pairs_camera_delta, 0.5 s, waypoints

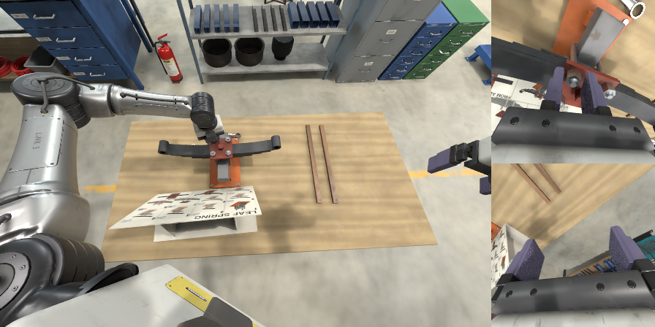R 463 23 377, 0 38 93, 89 43 -17, 94. L -129 -97 687, 0 38 93, 95 -28 11, 27. Base. Camera 1595, 0 -38 -93

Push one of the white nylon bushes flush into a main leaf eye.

R: position x=+0 y=+0 z=+0 | L: position x=+0 y=+3 z=+7 rotation rx=+0.2 ry=+0.0 rz=-0.1 | base forward=+0 left=+0 turn_left=+0.0
